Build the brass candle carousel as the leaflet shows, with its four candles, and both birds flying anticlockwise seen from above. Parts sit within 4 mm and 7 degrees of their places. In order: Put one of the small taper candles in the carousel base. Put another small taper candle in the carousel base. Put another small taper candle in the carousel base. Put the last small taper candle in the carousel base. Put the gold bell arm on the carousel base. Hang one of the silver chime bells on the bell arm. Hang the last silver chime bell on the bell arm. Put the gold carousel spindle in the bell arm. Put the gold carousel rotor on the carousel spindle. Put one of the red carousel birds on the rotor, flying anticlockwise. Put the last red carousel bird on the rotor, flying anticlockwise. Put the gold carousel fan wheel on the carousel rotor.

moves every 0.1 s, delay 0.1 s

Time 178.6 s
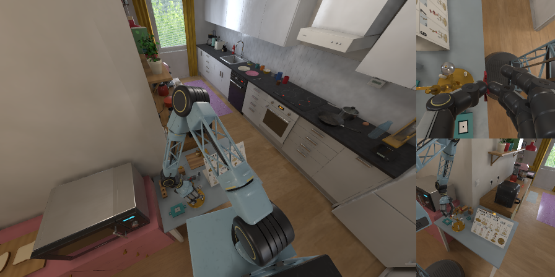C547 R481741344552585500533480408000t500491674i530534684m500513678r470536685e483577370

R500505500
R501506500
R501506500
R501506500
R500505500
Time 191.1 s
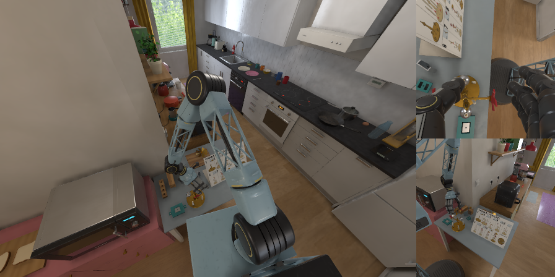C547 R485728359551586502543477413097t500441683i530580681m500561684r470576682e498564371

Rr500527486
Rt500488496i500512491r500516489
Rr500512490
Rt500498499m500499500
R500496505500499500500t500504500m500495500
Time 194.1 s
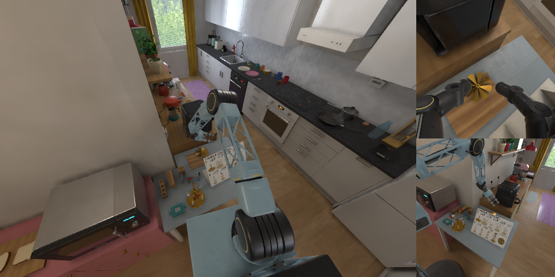C547 R483743477518582554598491481041t500463676i530623658m500527678r470625656e516590389

R500560507503488503500t500507498i500497503m500490497r500495505
R500560505503488502500t500502500i500500501m500502500r500499500
R501558502502490502500t500502500m500500501r500500499
R501554501502491502500t500500501m500507502r500503498
R501547500502493502500
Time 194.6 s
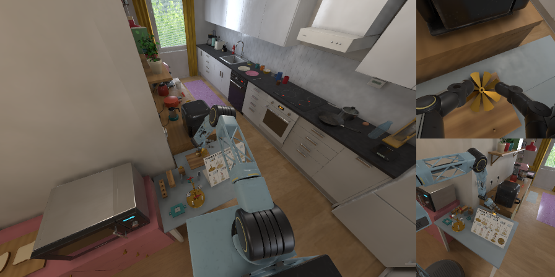C547 R483772480505581559600494499035t500468675i530624657m500526677r470623658e519615395

R500539499501494502500i500501499
R499528499501496502500
R500519499501497501500
R500510498
hold
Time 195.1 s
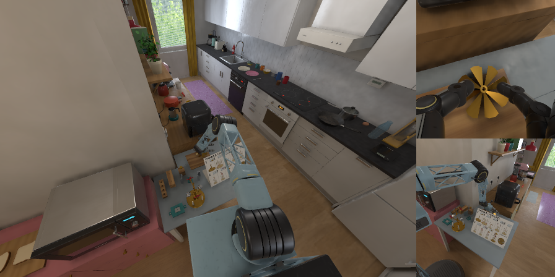C547 R483788480499580560600495507038t500468676i530623658m500529678r470625657e522632397

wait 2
R500500500
R500503501t500503500m500497500
R500507502t500505500m500495500
R499513502
R499518501t500501500i500501499m500498500
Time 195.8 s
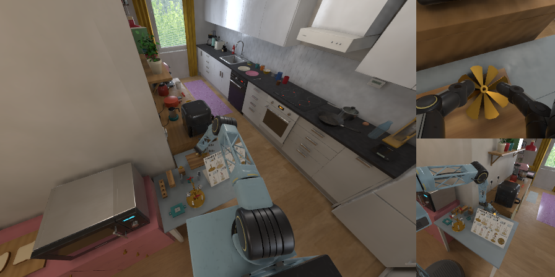C547 R483789481499580561600496507034t500470676i530623658m500527678r470625657e523634397

R500519500t500505499i500499501m500492498r500496503
R501516500500500501500t500499500i500501499m500499500r500499500
R501512500t500505499i500500499m500493498r500498502
R500508500t500500501i500502498m500503501r500503498
R499505499i500504497
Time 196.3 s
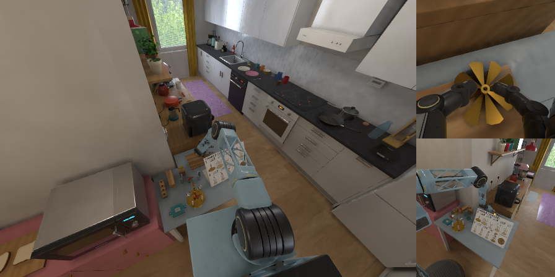C547 R483797481499580560600496507025t500473675i530622659m500522677r470623658e522642396

Ri500505496
Ri500503497
hold
hold
Rt500503500m500499500
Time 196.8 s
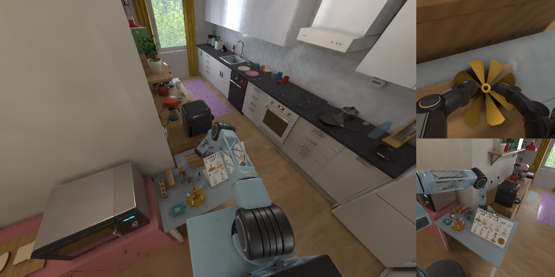C547 R483798481498580560600496507027t500474676i530624657m500524678r470625657e522643396

Rt500506500m500496500
hold
Rt500506500m500496500
Rt500506500m500495500
Rt500506500
Rt500506500m500495500
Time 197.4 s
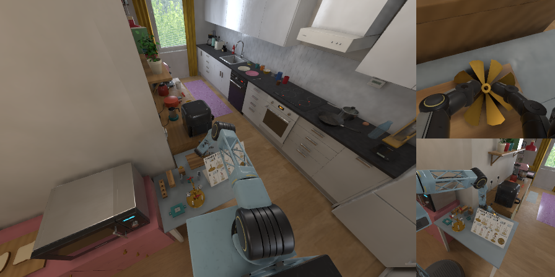C547 R483798481498580560600496507015t500481676i530624657m500519678r470625657e522643396

Rt500502499m500499499
Rt500505497i500497502m500491496r500498502
Rt500510495i500493506m500483493r500494505
R501499500t500513494i500493506m500479491r500491508
R500493500i500492506r500492507
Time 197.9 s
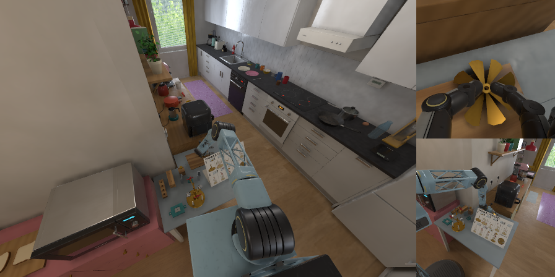C547 R483798481498580560600496507010t500484676i530622659m500517677r470623659e522643396

R500485500i500492506m500481492r500492506
R500474500i500492506r500492506
R500466499500501500500i500492505r500494504
R500454500500502500500i500492505r500498501
R500447499i500492505
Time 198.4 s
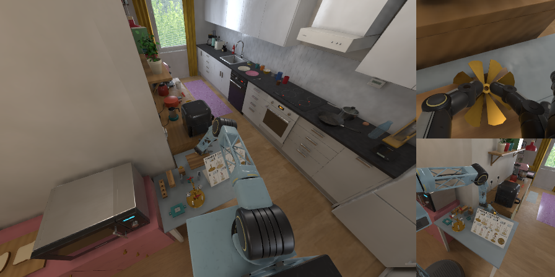C547 R483789481498579561600497507009t500484675i530610668m500516677r470608670e523634397

R500441499500503499500i500492505r500502499
R500440497499504499500i500492504
R498439496499504500500
R498439495499503500500
R499440493500503500500i500497501
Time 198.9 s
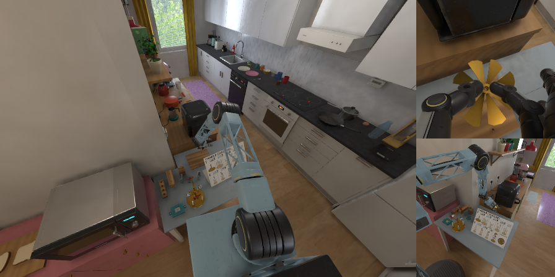C547 R483761480502579561600496502009t500484675i530598675m500516677r470606672e523607395

R499440491500504500500
R498441488499504500500
R497442484499504499500e496448479
R497447475499505499500
R496455465499505500500
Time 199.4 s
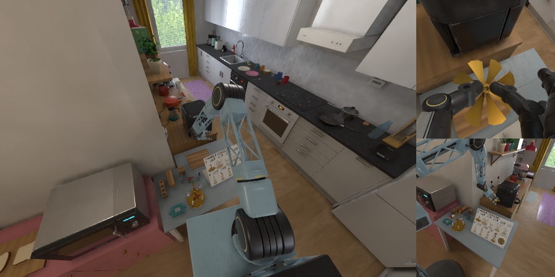C547 R482731475505579561600497496009t500484675i530595676m500516677r470607671e522580386

R494471454500505500500
R493487445500504499500
R491498440499504499500
R492501440499505499500
R493501440500505500500
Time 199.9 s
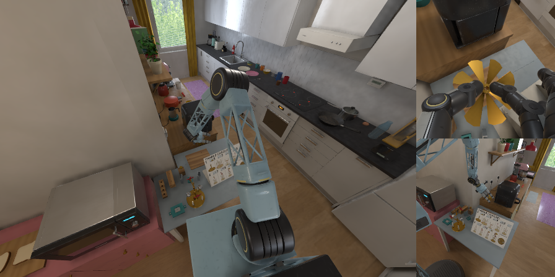C547 R479718451509579560599497489009t500484675i530595676m500516677r470607671e520563377

R492501439500505500500
R493501439499505500500
R492501439499505499500
R492501439499505499500
R492500440500504499500e481498492
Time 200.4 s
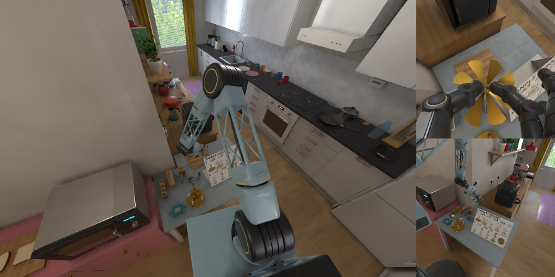C547 R475718421514580559598497481009t500484675i530595676m500516677r470607671e512558372

R493500440500504500500
R493501439499504500500
R492501439499505500500
R491501439500505499500
R492500440500504499500
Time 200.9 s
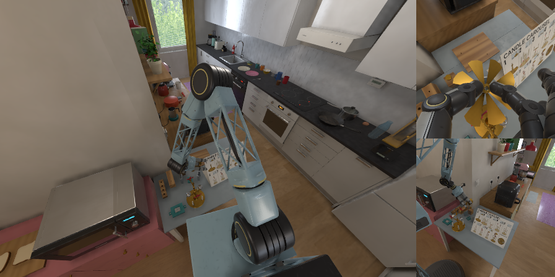C547 R472718391518580558596497474009t500484675i530595676m500516677r470607671e502557367

R493500440499504499500
R493501439499504500500
R493501440e468511488
R492502443500503499500e468512489
R493502448500503499500
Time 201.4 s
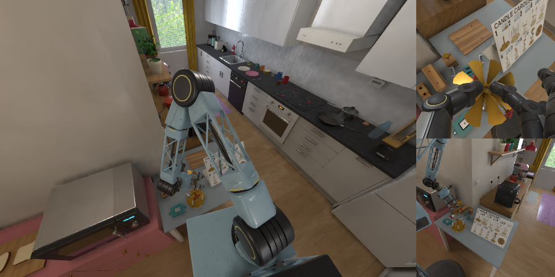C547 R468718361521580557595497468009t500484675i530595676m500516677r470607671e486560361

R495504457
R496505466499502500500
R498507479
R499507488
R500505495
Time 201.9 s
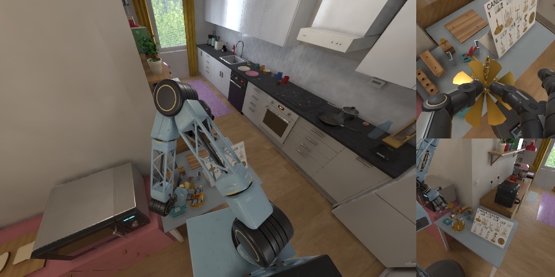C547 R466720341524580556593497465009t500484675i530595676m500516677r470607671e474566356

hold
hold
hold
R503500506
R506500513
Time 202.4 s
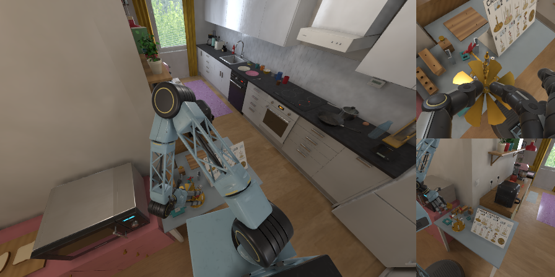C547 R465722339524580555593496465009t500484675i530595676m500516677r470607671e472567356

R510500522
R512500528499500499500
R513500532
R513500532
R512500528
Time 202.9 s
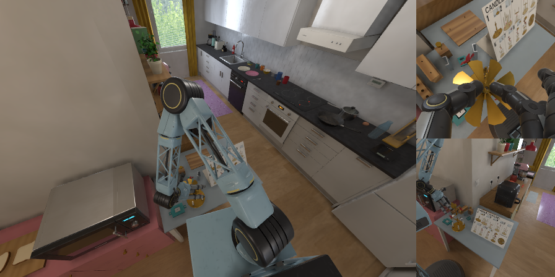C547 R470722350525580554593495464009t500484675i530595676m500516677r470607671e480565360

R510500523499500500500
R506500515e513498507
R503499509e508500505
R501499503
hold
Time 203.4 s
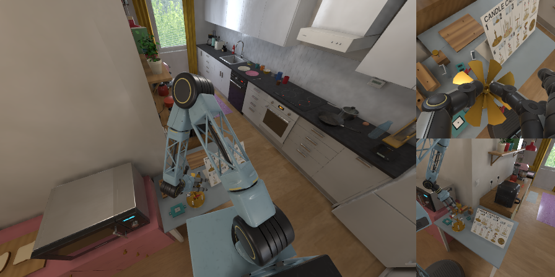C547 R474723361525581553593494464009t500484675i530595676m500516677r470607671e488563364

hold
R500500500
hold
R500501500
R500503500
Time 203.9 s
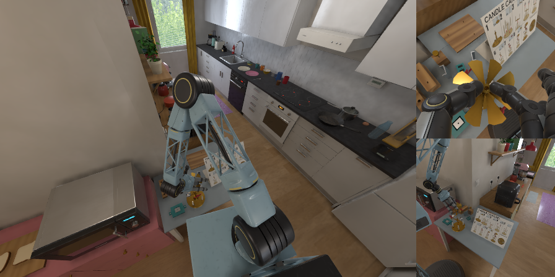C547 R474723361525581554593495464009t500484675i530595676m500516677r470607671e488563364

R500505500
R500506500
R500505499
R501505499
R501505500
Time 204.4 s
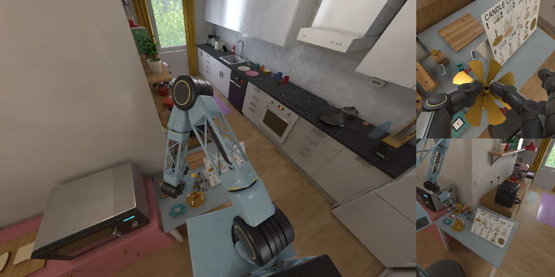C547 R474725361525581554593495464009t500484675i530595676m500516677r470607671e487566365

R500505500
R500505500
R500505499
R501506499
R500506500
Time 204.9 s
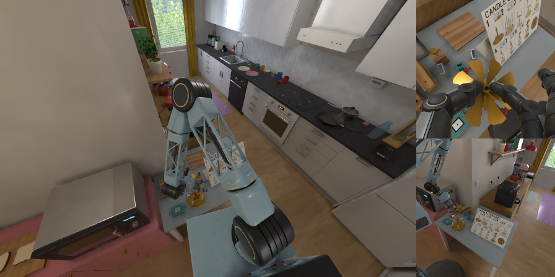C547 R474728361525581554593495464009t500484675i530595676m500516677r470607671e485569367

R500505500
R500504500
R500504500
R500499500t500511496m500480492
R500499500
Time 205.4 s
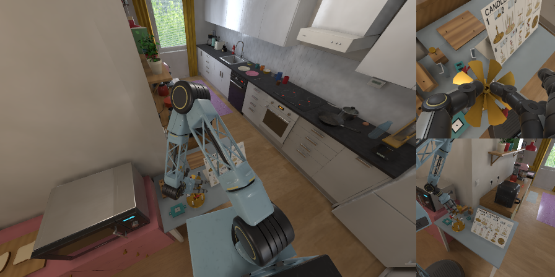C547 R474730361525580554593495464009t500485675i530595676m500517677r470607671e484571368

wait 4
Rt500510496m500483493
Rt500504498m500493497
Rt500499500m500500501r500501500
Rm500501500
Rt500499500
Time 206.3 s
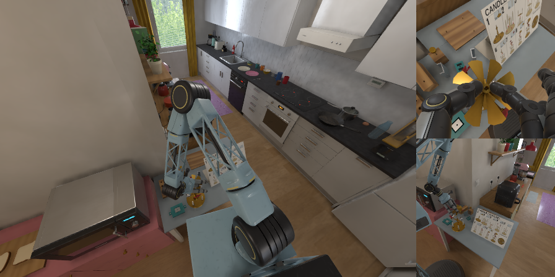C547 R474730361525581554593495464011t500483676i530595676m500517678r470607671e484571367

Rt500499500m500500499
Rt500498500m500502500r500499501
Rt500492500i500507497m500506500r500503498
Rt500488500i500518490m500510500r500510493
Rt500487500i500520488m500512500r500508494
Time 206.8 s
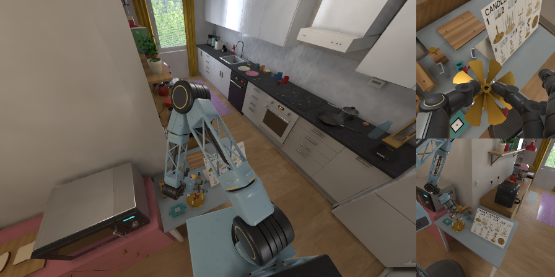C547 R474730361525581554593495464020t500478676i530598675m500522678r470608670e484571367

Rt500487500i500518488m500512500r500514489
Rt500488500i500513490m500512500
Rt500488500i500509493m500511500r500508493
Rt500492500i500506495m500507500
Rm500503500
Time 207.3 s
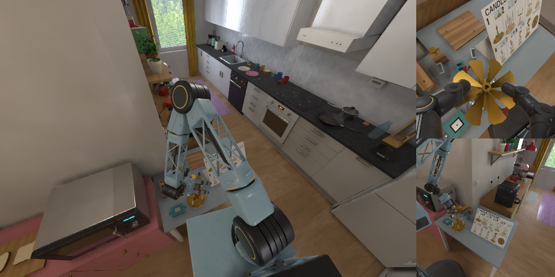C547 R474730361525581554593495464055t500461676i530622659m500539678r470623659e484571367

hold
Ri500501499r500501499
hold
R500499500
R500495500
R500490500
R499482497
R498476493
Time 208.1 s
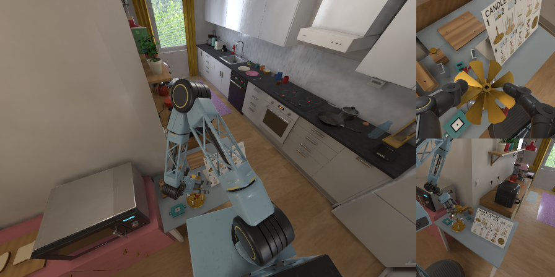C547 R474728361525581554593495465059t500458676i530624657m500540678r470624657e485569366

R492475482
R486479470
R482486461
R481492459
R483498463
